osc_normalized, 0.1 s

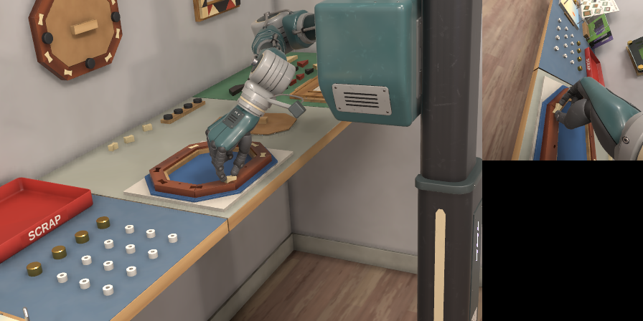R 318 121 46, 25 -11 -96, 38 93 -1, 5, tips 15 33 124, 16 61 125, 7 45 63, -10 43 56, -22 42 51. Base. Camera -379 1159 577, 50 -78 -38, -86 -50 -9

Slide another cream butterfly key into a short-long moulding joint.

[0.000, 0.000, 0.000, 0.000, 0.000, 0.000, 0.78, 0.003, -0.008, 0.000, 0.000, 0.006, 0.001, 0.000, 0.000, 0.000, 0.000, 0.000, 0.000, 0.000, 0.000, 0.000, 0.000, 0.000, 0.000]
